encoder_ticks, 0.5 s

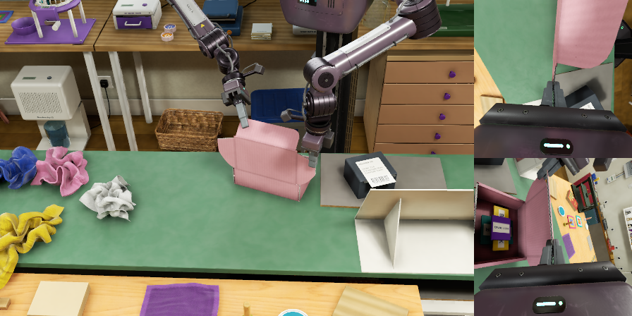R joints 77 60 -107 118 -7 -23 16, 533 -72 222, 64 55 -54, 64 1 77, 2. L joints 98 25 -116 76 -67 15 54, 559 149 172, -2 -5 -100, -100 -3 2, 2. Torso joints 821. Base. Camera 1692 515 1203, -67 -36 -65, -43 90 -5
2929,2725,833,3395,1973,1788,2229,2,3160,2336,726,2917,1282,2216,2658,2,821,0,0,2048

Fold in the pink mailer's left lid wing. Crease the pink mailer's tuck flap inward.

2988,2695,876,3357,1777,1867,2405,0,3160,2333,726,2915,1281,2218,2658,0,821,0,0,2048
